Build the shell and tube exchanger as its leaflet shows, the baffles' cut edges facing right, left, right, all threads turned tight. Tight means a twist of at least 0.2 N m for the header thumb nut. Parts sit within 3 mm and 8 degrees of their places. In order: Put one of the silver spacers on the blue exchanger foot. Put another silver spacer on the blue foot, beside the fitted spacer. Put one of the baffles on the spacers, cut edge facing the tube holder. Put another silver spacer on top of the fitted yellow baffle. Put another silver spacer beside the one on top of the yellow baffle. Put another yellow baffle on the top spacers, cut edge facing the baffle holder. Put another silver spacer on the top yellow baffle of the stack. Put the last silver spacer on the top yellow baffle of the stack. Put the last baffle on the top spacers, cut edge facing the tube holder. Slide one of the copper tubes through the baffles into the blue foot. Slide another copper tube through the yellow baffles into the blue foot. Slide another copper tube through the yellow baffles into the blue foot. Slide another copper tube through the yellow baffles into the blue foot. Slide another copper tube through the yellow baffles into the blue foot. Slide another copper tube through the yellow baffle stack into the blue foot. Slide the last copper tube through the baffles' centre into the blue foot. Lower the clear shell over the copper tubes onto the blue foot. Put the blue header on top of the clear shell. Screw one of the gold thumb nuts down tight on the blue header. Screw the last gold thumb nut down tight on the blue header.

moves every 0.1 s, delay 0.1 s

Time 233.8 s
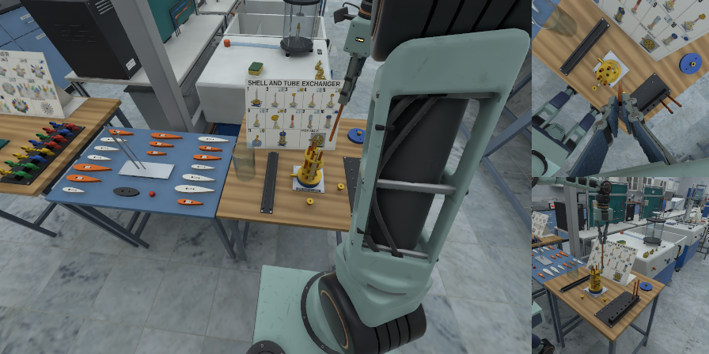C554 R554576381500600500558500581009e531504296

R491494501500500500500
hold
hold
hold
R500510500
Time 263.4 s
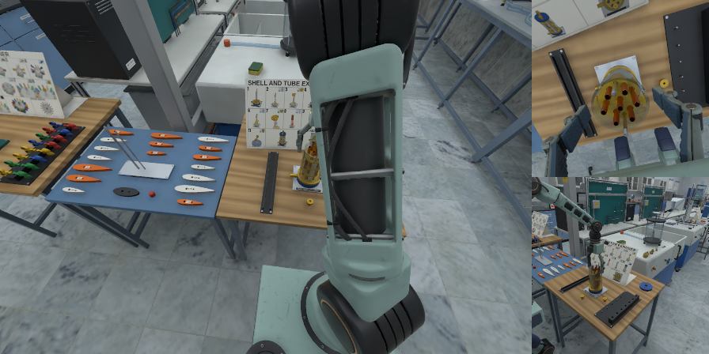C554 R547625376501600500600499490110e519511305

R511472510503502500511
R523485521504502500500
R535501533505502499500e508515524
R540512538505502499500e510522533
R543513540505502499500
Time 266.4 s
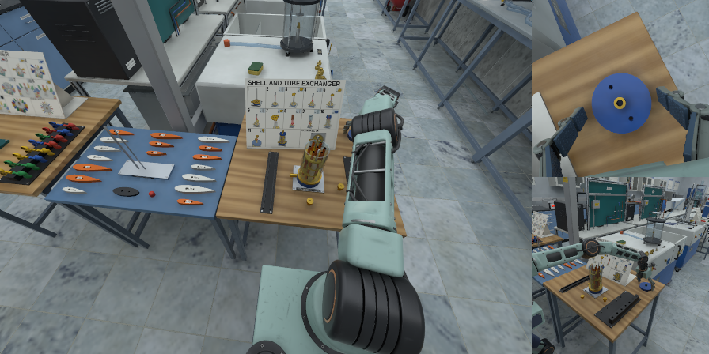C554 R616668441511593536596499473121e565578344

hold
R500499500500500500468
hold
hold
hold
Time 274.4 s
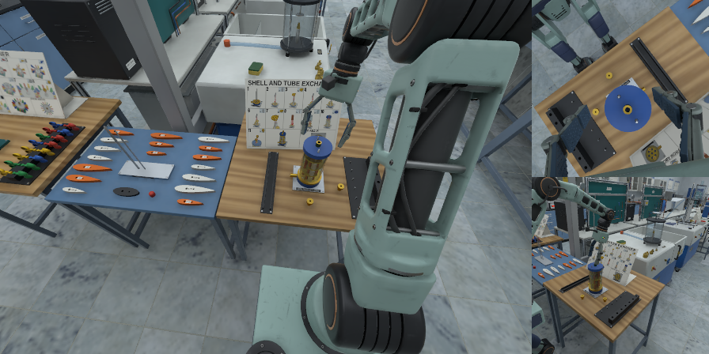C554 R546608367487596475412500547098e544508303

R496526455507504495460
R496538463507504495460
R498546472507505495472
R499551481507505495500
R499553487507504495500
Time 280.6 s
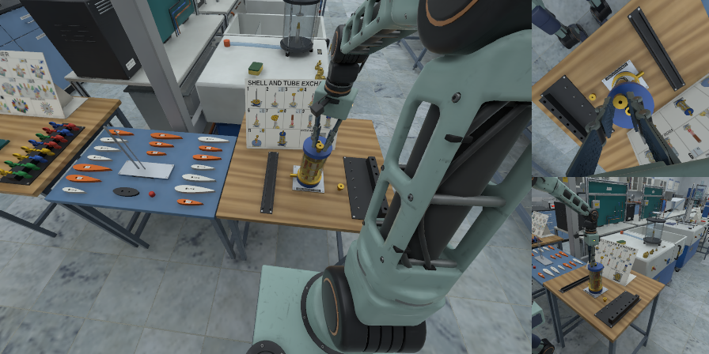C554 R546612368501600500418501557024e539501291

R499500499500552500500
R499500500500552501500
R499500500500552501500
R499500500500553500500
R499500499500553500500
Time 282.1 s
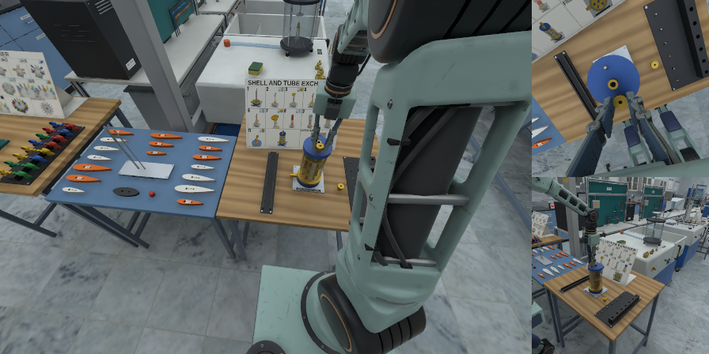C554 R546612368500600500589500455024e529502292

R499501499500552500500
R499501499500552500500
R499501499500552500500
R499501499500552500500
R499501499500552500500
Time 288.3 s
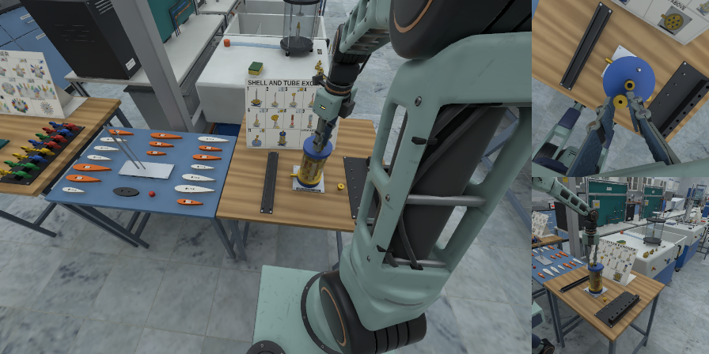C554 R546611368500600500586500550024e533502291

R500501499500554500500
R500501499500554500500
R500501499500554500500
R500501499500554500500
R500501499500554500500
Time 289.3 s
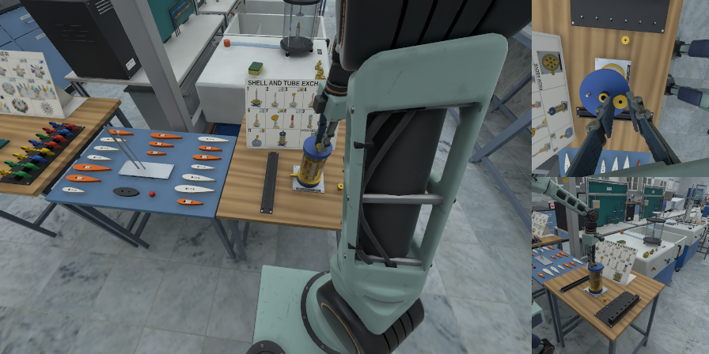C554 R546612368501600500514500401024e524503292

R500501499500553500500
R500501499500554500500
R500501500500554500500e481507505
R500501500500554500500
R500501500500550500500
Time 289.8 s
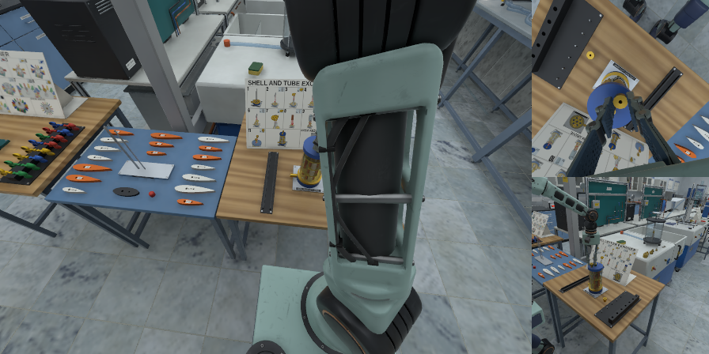C554 R546612368500600500423500437024e516506294

R500501500500531500500
hold
hold
hold
R500501500500499500510
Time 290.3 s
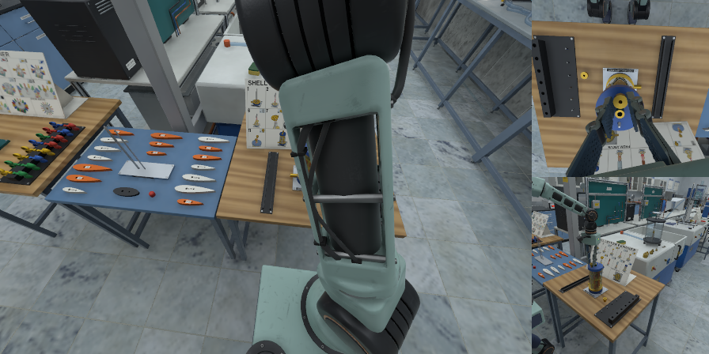C554 R546612368500600500402500480024e511508295

R500501500500494500500
R500501500499475500500
R500500500500456500500
R500500500500448500500
R500500500500446500500
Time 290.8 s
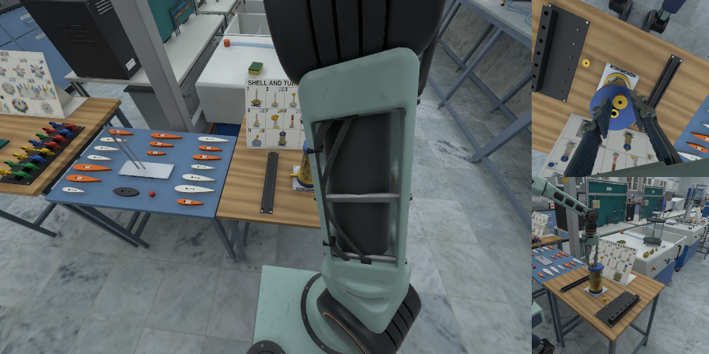C554 R546612368500600500421500438035e515506294

R500499501500446500500
R500499500500446500500
R500500500500447500500
R500500500500447501500
R500500500500446501500
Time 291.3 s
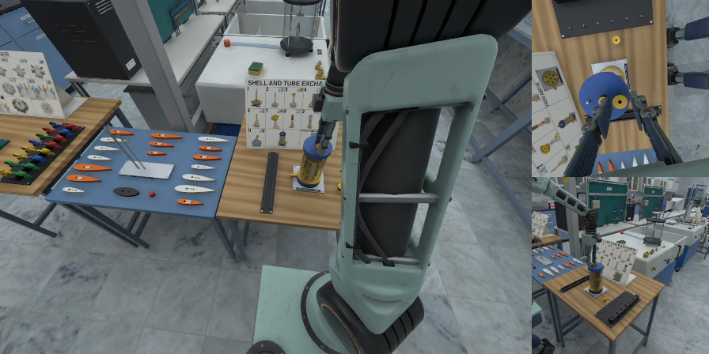C554 R546612368500600500522499402035e525503292

R501500500500446500500e508498498
R500500500500447500500
R499500500500446500500
R500500500500446500500
R500500500500447500500
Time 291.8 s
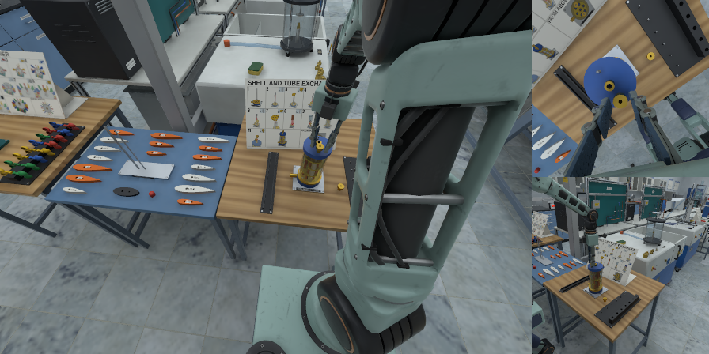C554 R546612368501600500595499469035e530502292

R500500500500447500500
R500500500500447500500
R500499500500446500500
R500499500500446500500
R500500500500446500500
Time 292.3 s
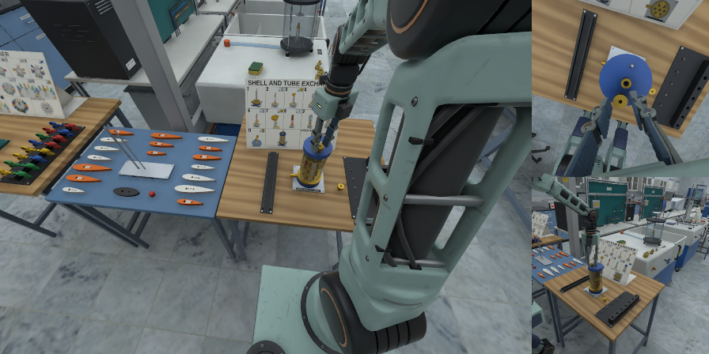C554 R546612368500600500576500565035e534501291

R500501500500446500500e503500500
R500500500500446500500
R500500500500446500500
R500500500500446500500
R500500500500446500500
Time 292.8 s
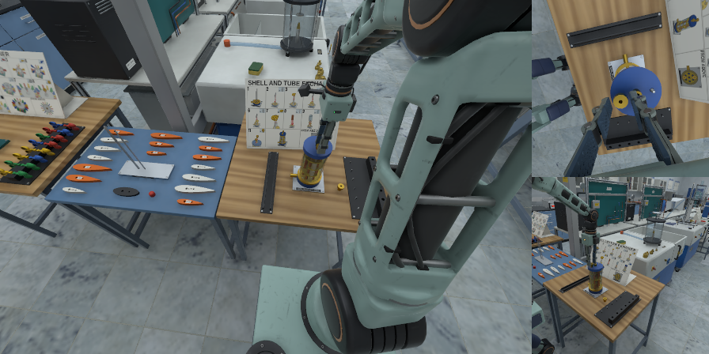C554 R546612368500600500483500599035e537501291

R500500500500446500500
R500500500500446500500
R500500500500447500500
R500500500500451500480
R500499500500470500500
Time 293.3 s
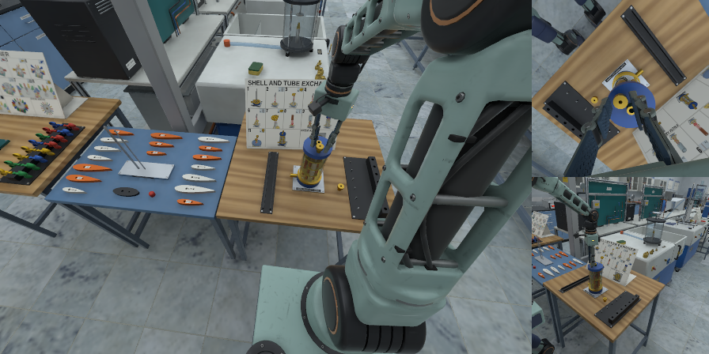C554 R546612368500600500408500539031e541501291

R500500500500495500500
R500500500500523500500
R500500500500544500500
R500500500500553500500
R500500500500553500500e491500500
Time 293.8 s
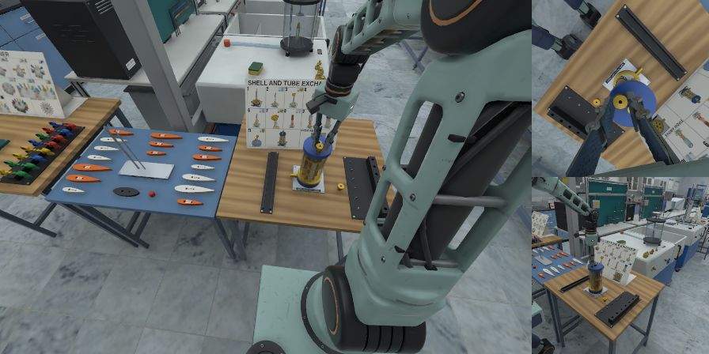C554 R546612368500600500436500577024e540501291

R500500500500553500500
R500500499500554500500
R500500499500554500500
R500500499500554500500
R500500499500553500500
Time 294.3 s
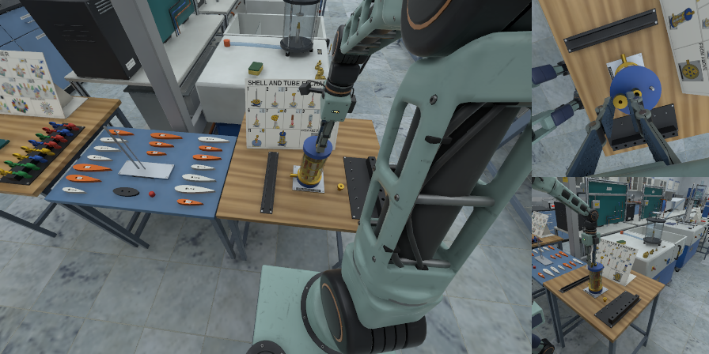C554 R546612368500600500532500595024e536501291

R500500499500554500500
R500500499500554500500
R500500499500553500500
R500500499500554500500e490501502
R500500499500554500500
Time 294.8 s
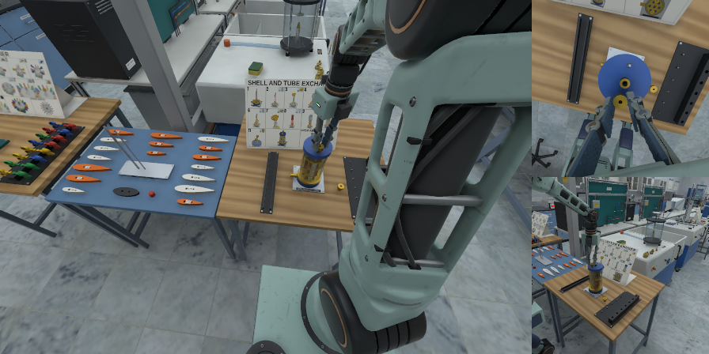C554 R546612368500600500598500522024e532502291

R500500499500554500500
R500500499500554500500
R500500499500553500500
R500500499500554500500
R500500499500554500500
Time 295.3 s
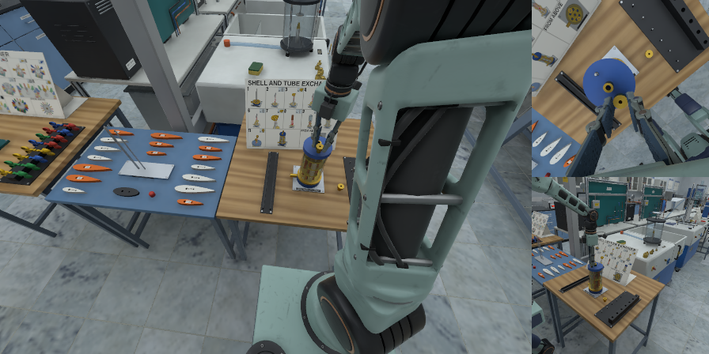C554 R546612368501600500569500428024e528503292

R500500499500554500500e487503502
R500501499500553500500
R500501499500553500500
R500501499500553500500
R500501499500554500500
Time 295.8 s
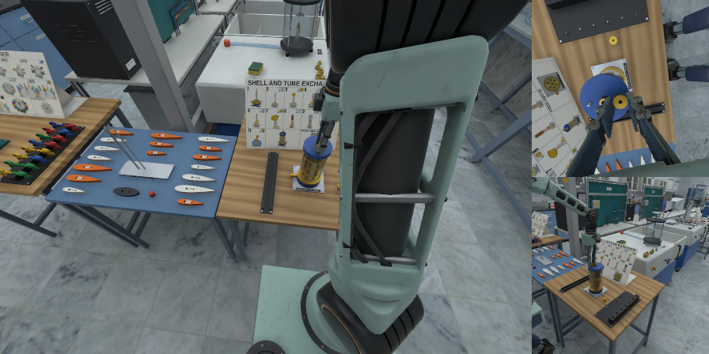C554 R546612368501600500473500404024e521504293

R500501499500554500500
R500501499500553500500e483507504
R500501499500553500500
R500501500500550500500
R500501500500531500500
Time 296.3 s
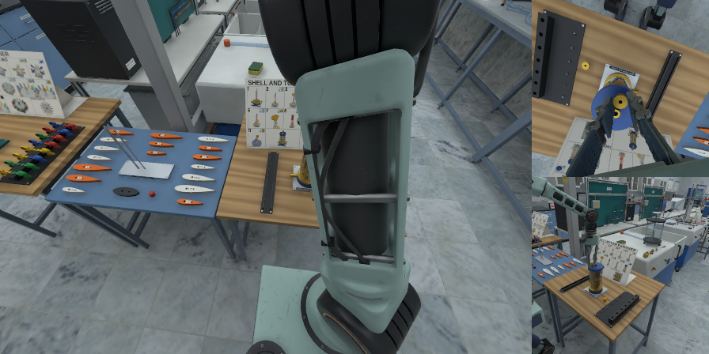C554 R546612368500600500404500471024e513507294

hold
hold
R500501500500500500500
hold
R500501500500500500510
R500501500500499500500
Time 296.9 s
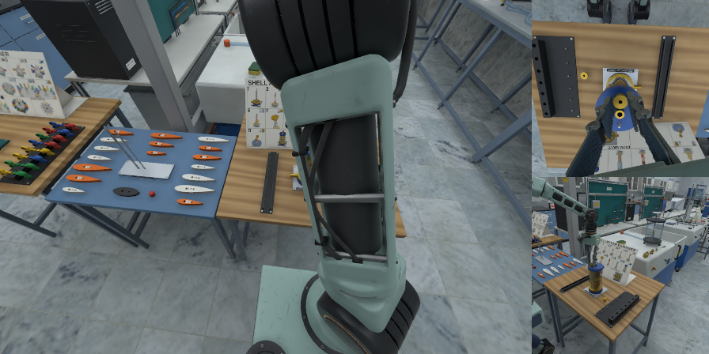C554 R546612368500600500402500480027e512508295

R500500500500494500500
R500500500500475500500
R500500500500456500500
R500499500500448500500
R500499500500447500500
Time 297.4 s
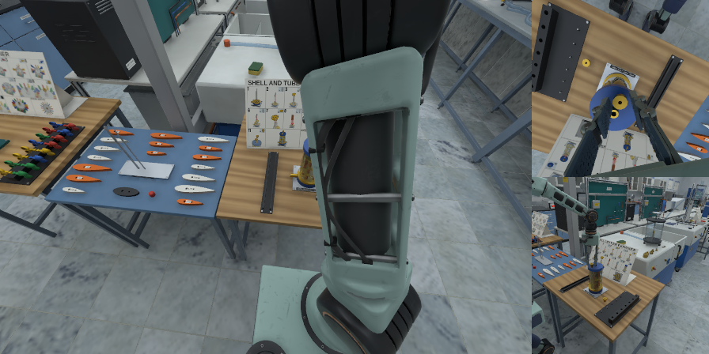C554 R546612368500600500428500431035e517506294

R500500500500446500500
R500500500500447500500
R500499500500447500500
R500499500500446500500
R500500500500446500500
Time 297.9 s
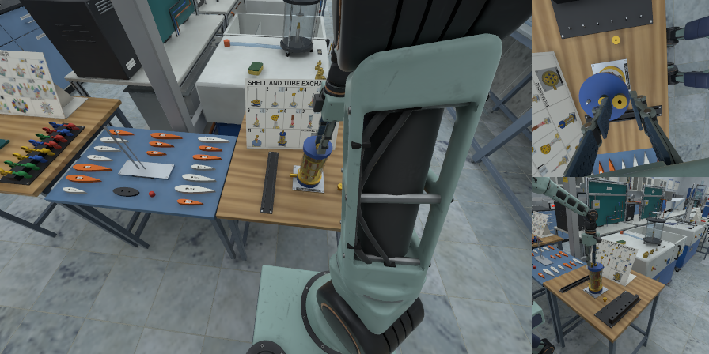C554 R546612368501600500522500403035e525503292

R500500500500446500500e507499500
R500500500500447501500
R500500500500446500500
R501500500500446500500
R500500500500446500500
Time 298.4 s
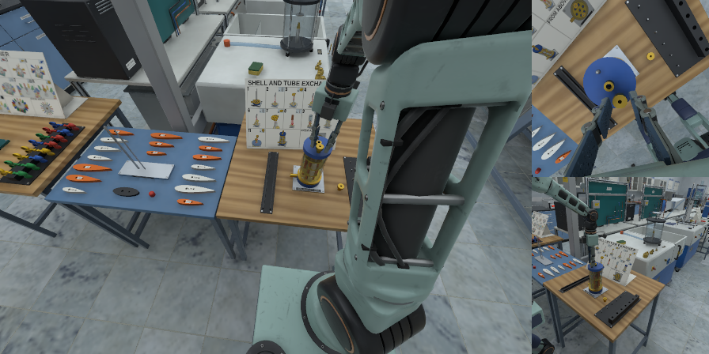C554 R546612368500600500595500469035e530502292

R500500500500447500500
R500500500500446500500
R499500500500447500500
R500500500500446500500
R500500500500447500500
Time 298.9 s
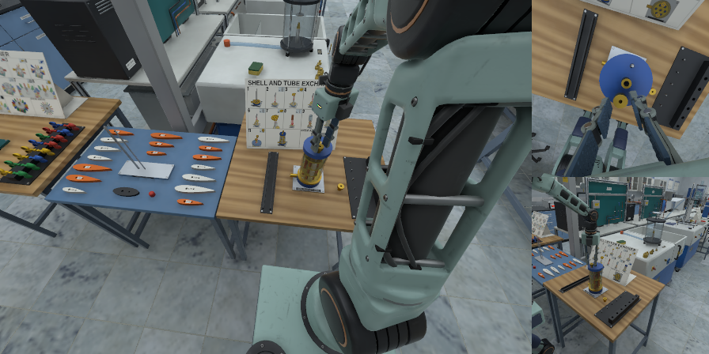C554 R546612368500600500576500565035e534502291

R500500500500447500500
R500500500500446500500
R500500500500446500500
R500500500500447500500e502500500
R500500500500447500500
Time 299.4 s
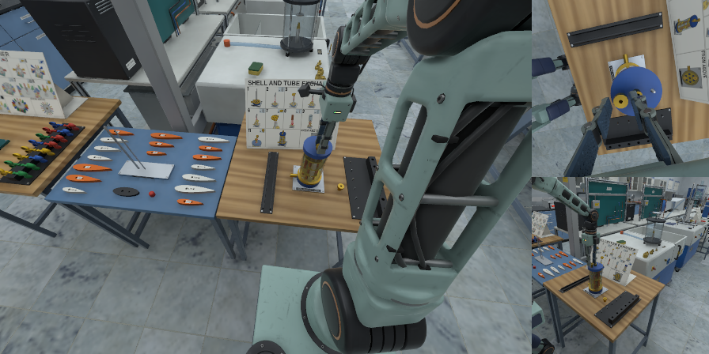C554 R546612368500600500483500599035e537501291

R499500500500447500500
R500499500500447500500
R501499500500447500500
R500500500500450500480
R500501500500470500500
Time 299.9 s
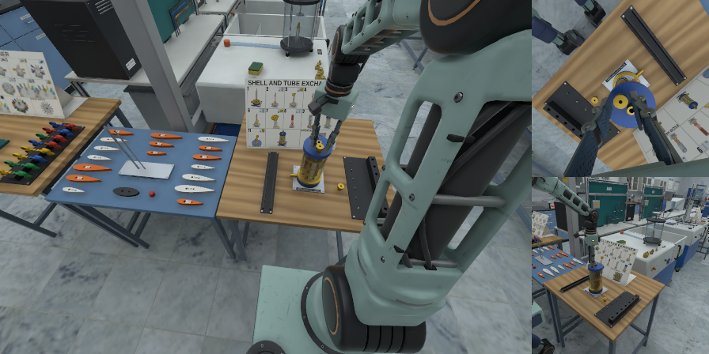C554 R546612368500600499408501539034e541501291

R500500500500495500500
R500500500500523500500
R500500500501544500500
R500500500500552500500
R500500500500554500500
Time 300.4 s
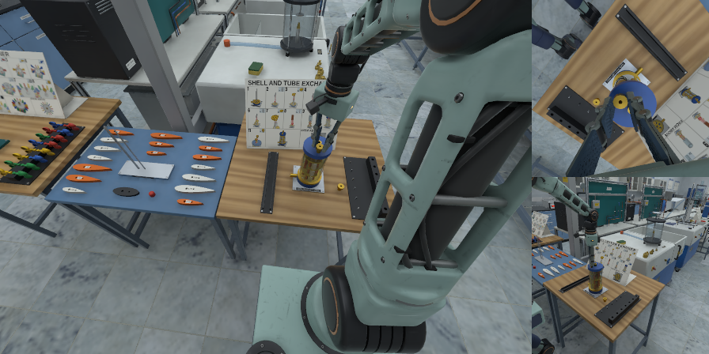C554 R546612368500600500435500576024e539501291

R500500500500554500500
R501500500500554500500
R501500499500553500500e491500501
R501500499500554500500
R500500499500554500500
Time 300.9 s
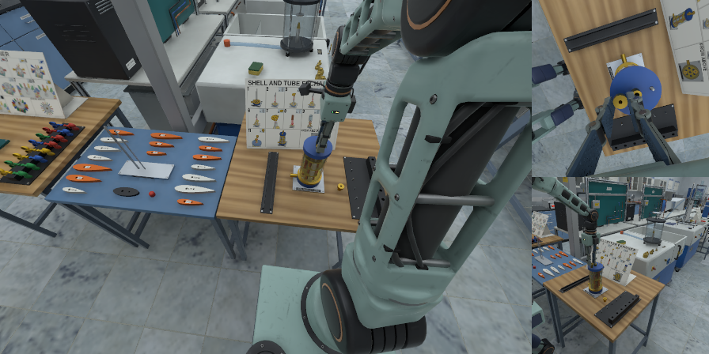C554 R546612368500600500532500595024e536502291

R500500499500554500500
R500500499500554500500
R500500499500554500500
R500500499500553500500
R500500499500553500500
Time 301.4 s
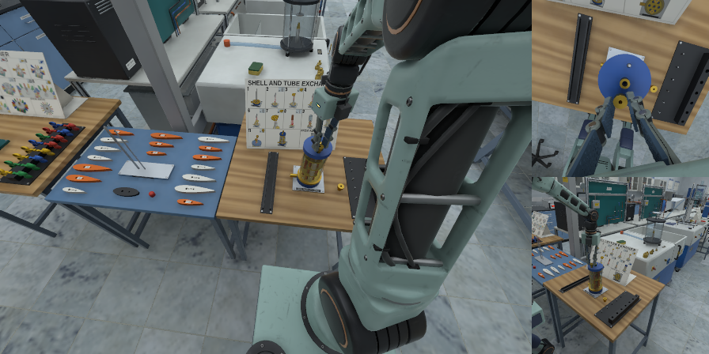C554 R546612368500600500598500521024e532502291

R500500499500554500500
R500500499500554500500e489502501
R500500499500553500500
R500500499500553500500
R500501499500554500500
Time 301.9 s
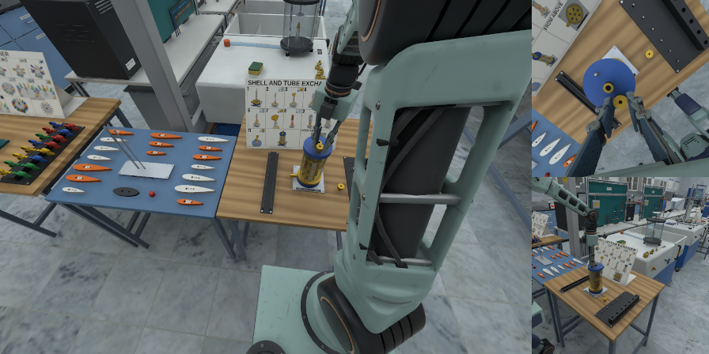C554 R546612368500600500569500427024e527503292

R500501499500554500500
R500501499500554500500
R500501499500554500500
R500501499500554500500e485504503
R500501499500553500500
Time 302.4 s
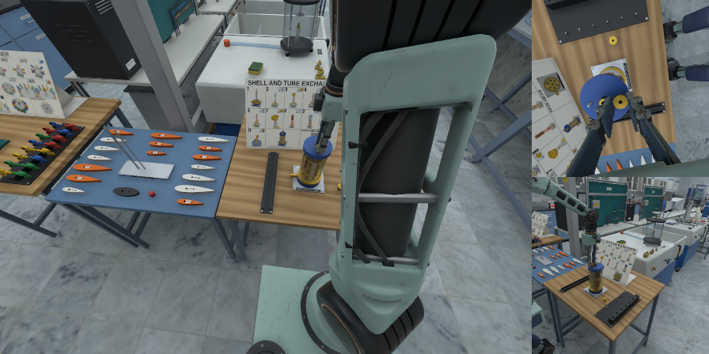C554 R546612368500600500472500404024e521504293

R499501499500553500500
R500501500500553500500
R500501500500554500500
R500501500500549500500
R500501500500530500500
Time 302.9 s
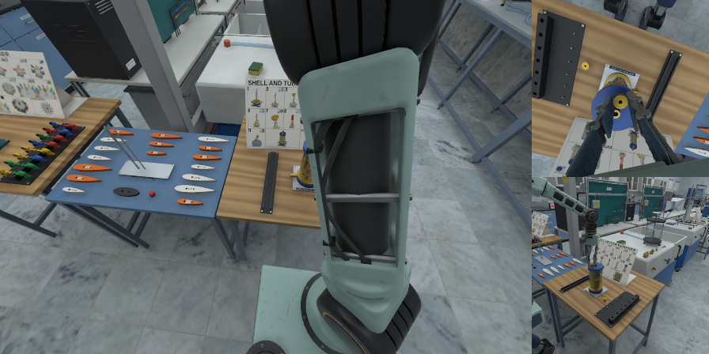C554 R546612368500600500404500471024e513507294

R500501500500510500500
R500501500500502500500
hold
R500501500500500500510
R500501500500499500500
R500501500500494500500
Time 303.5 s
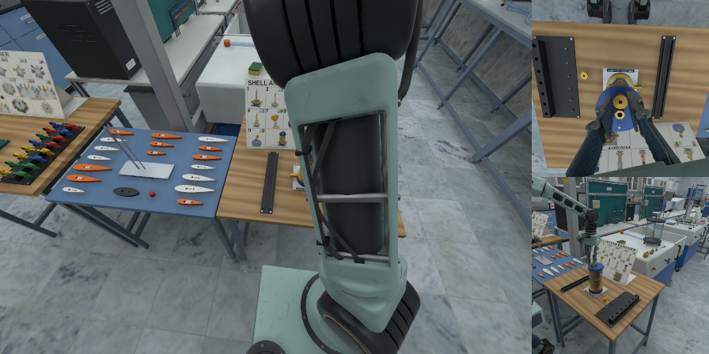C554 R546612368500600500402500480024e512507295

R500501500500477500500
R500501500500459500500
R500499500500451500500e513495497
R500499500500450500500
R500499501500450500500
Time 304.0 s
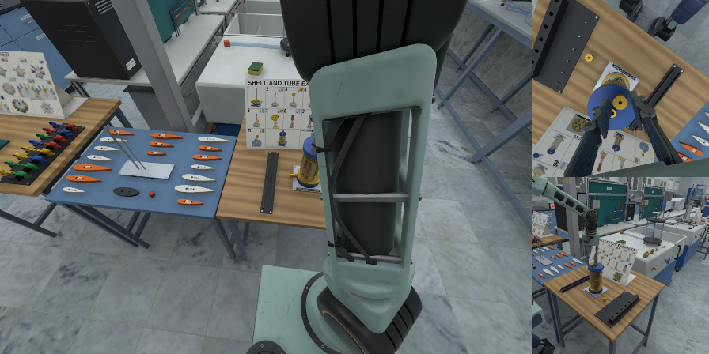C554 R546612368500600500439500421035e518505293

R501500500500450500500
R500500500500451500500
R499500500500450500500
R500499500500451500500
R500500500500451500500
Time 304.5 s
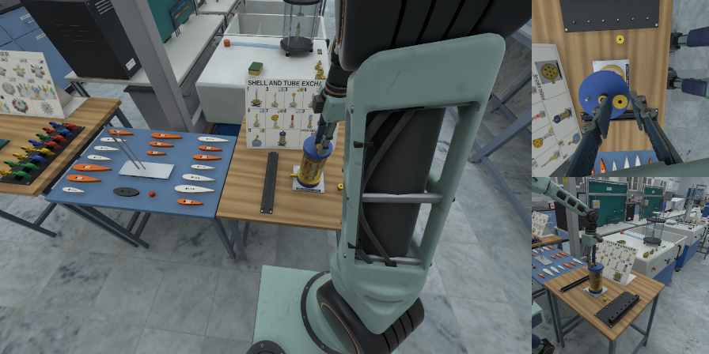C554 R546612368501600500529500404035e525503292

R500500500500450500500
R500500500500451500500
R500500500500450500500
R501500500500451500500
R500500500500451500500
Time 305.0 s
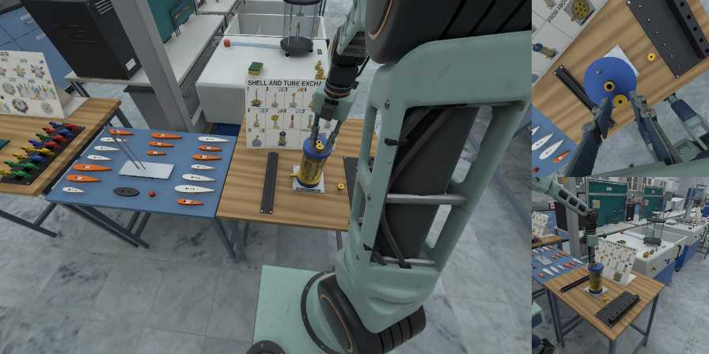C554 R546612368501600500595500468035e531502291

R500500500499450500500e504500500
R500500500499450500500
R500500500500450500500
R500499500500451500500
R500500499500451500500
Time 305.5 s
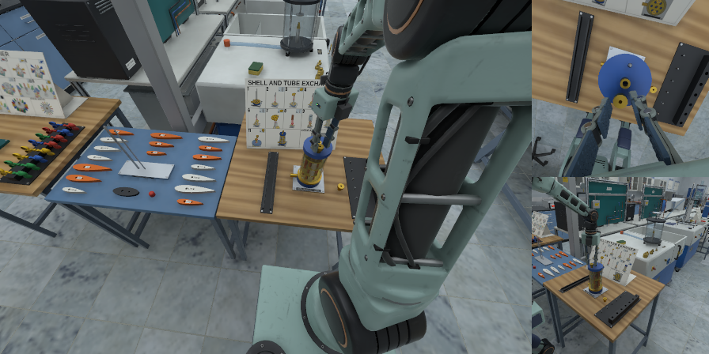C554 R546612368501600500580500559035e534502291

R500500500500451500500
R501500500500454500480
R500500500500473500500
R500500500500496500500
R499500500500521500500
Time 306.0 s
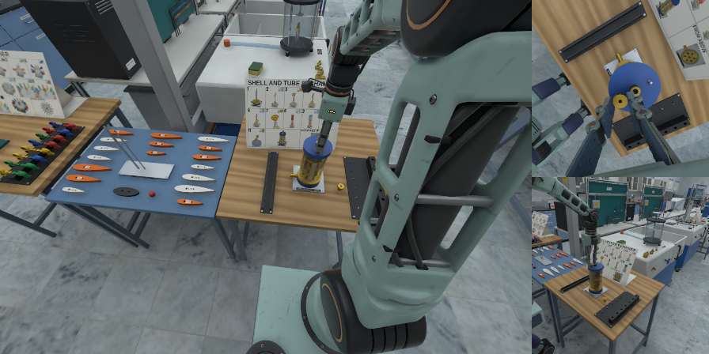C554 R546612368501600500532500595025e536501291

R499500500500540500500
R499500500500548500500
R499500500500549500500e491501501
R500500500500550500500
R500500500500549500500
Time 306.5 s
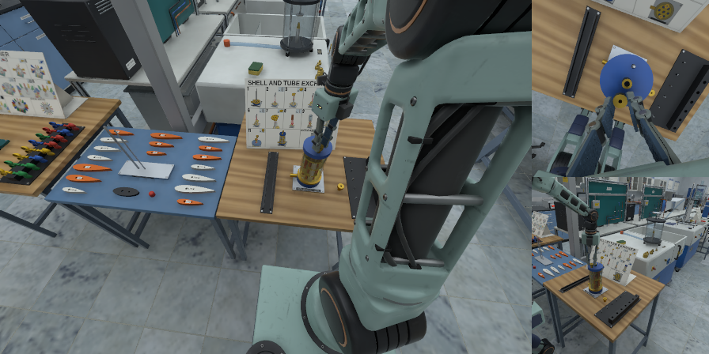C554 R546612368501600500593500536024e533502291

R500500500500549500500
R500500500500549500500
R500500500500550500500
R500500500500549500500
R500500500500549500500e489501501
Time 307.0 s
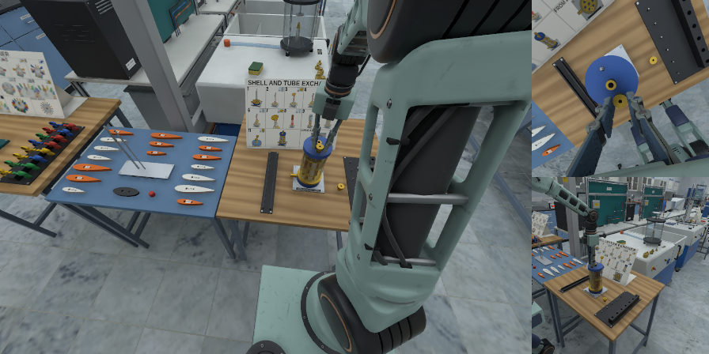C554 R546612368500600500584499446024e529502292

R500501500500549500500
R501501500500549500500
R501501500500547500500
R501501500500540500500
R501501499500533500500
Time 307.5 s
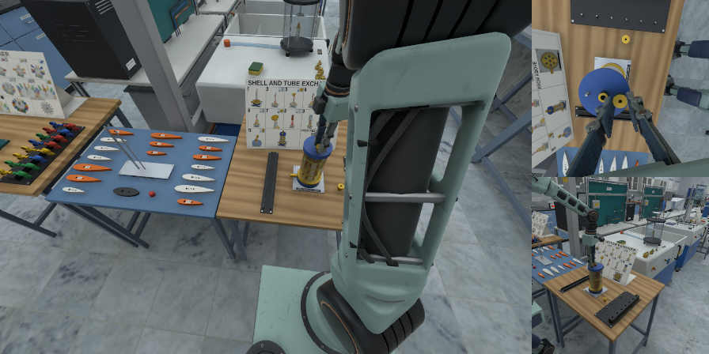C554 R546612368500600500512500401024e524503293

R501501499500529500500
R501501499500526500500
R501501499500517499500
hold
hold
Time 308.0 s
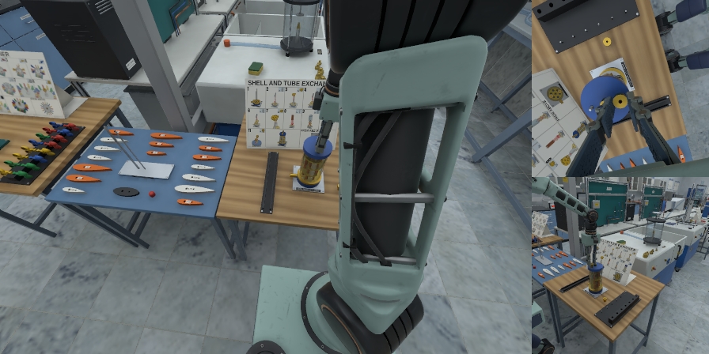C554 R546612368501600500477500403025e522504293

R500501499500501500510
hold
hold
hold
hold
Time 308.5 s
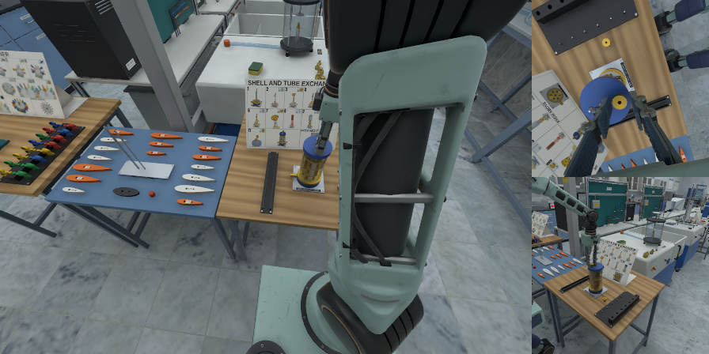C554 R546613368501600500476500403035e522504293

hold
R501491500500498500500
R503483500500494500507
R511481498500485500500
R522486497500476500500
R532498496500472500500
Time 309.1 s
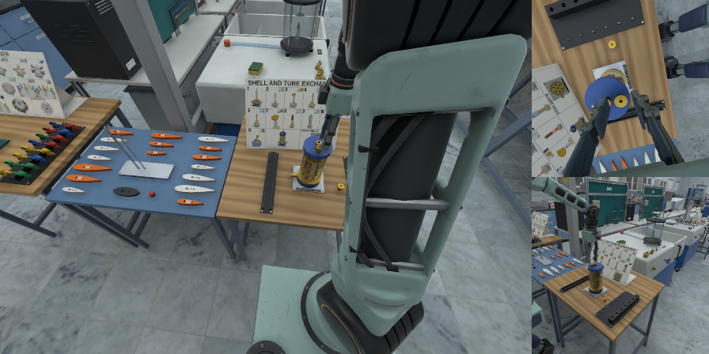C554 R551605368501600500498500400042e527502290

R536510494499471500500
R534518494499471500500
R530523495500470500500
R526527496501470500500
R523530497500470500500
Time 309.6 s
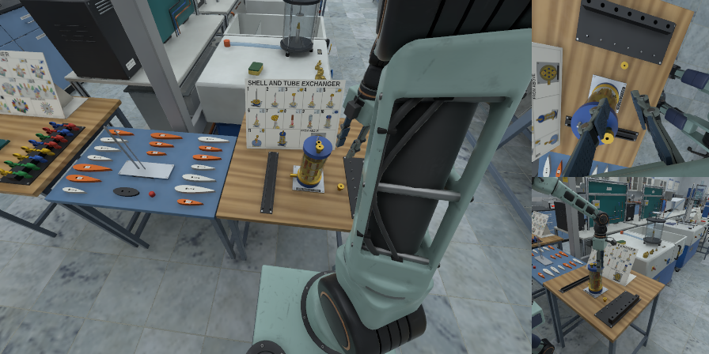C554 R568616365500600500552500415042e533504296

R518533498500470500500e508509519
R514535498501470500500
R512538497501470499500
R510539498501471499500
R506541499500471500500
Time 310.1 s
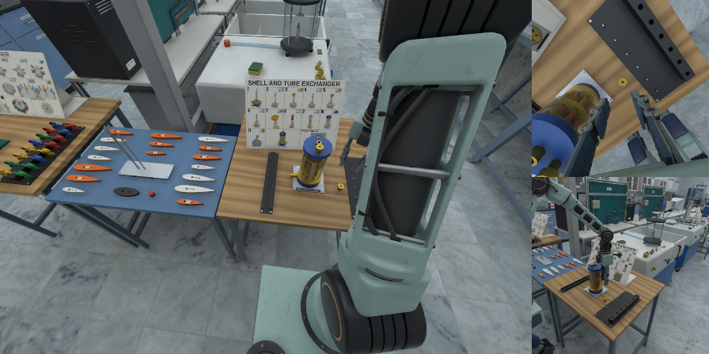C554 R576636364500600500590500457042e539510307

R504540500500473500500
R502532500500479500500
R501522499501485500500
R500511499
R500503500500498499500
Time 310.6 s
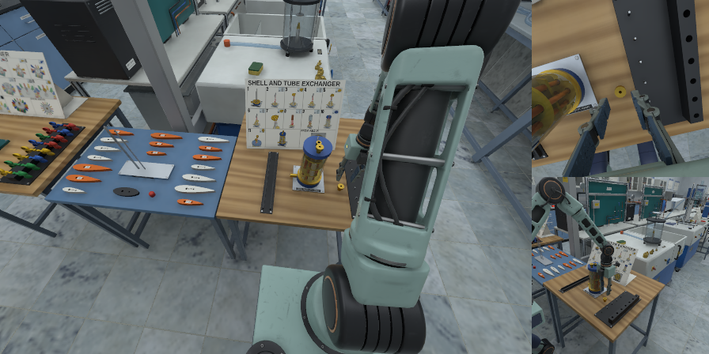C554 R577651363500600500599500490042e545516315

hold
R500500500500500500500
hold
hold
R500506500
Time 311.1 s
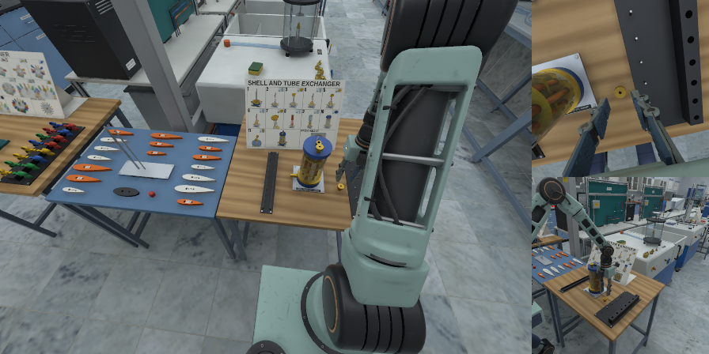C554 R578651364500600499600500490042e545516315

R500513500
R500520500
R500524500
R500521500
R500516500
